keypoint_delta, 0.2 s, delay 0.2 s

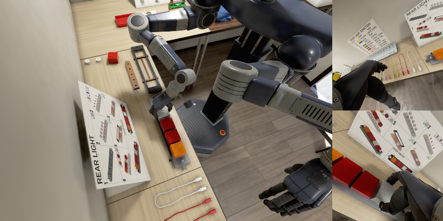R 12 731 400, 7 100 3, -94 8 -34, 52, tips 15 13 124, 23 80 125, 6 80 125, -10 43 56, -22 42 51. L 332 493 48, 0 100 0, 79 0 61, 96, tips 15 12 123, 21 -106 124, 4 -106 125, -13 -107 122, -28 -104 102. Base. Camera 792, 4 87 49, 100 -4 0

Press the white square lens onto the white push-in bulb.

R506507502481502493509497503t502529494i499486498m499485496r500499500l501499501 L500500500 B500500500
